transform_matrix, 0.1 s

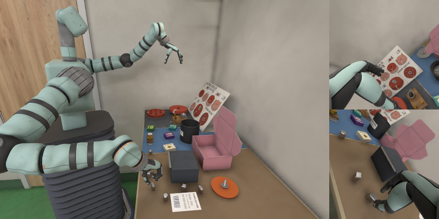R 208 -509 53, 0 0 -100, 100 -1 0, 11, tips 12 22 105, 13 56 105, 5 37 63. L 563 -80 441, 0 0 -100, -94 34 0, 81, tips 13 10 103, 18 -89 104, 3 -90 105. Base. Camera 29 -917 509, 46 81 -36, 87 -49 0
right matrix: 0.007 1.000 -0.002 0.208 1.000 -0.007 -0.005 -0.509 -0.005 -0.002 -1.000 0.053; gripper: 0.011; thumb: 0.012 0.022 0.105; index: 0.013 0.056 0.105; middle: 0.005 0.037 0.063
left matrix: -0.341 -0.940 -0.002 0.563 -0.940 0.341 0.003 -0.080 -0.003 0.003 -1.000 0.441; gripper: 0.081; thumb: 0.013 0.010 0.103; index: 0.018 -0.089 0.104; middle: 0.003 -0.090 0.105
base: 0.000 0.000 0.000

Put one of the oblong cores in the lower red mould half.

right matrix: 0.008 1.000 -0.002 0.209 1.000 -0.008 -0.004 -0.507 -0.004 -0.002 -1.000 0.050; index: 0.012 0.056 0.105; middle: 0.005 0.037 0.062
left matrix: -0.341 -0.940 -0.002 0.563 -0.940 0.341 0.003 -0.080 -0.002 0.003 -1.000 0.441
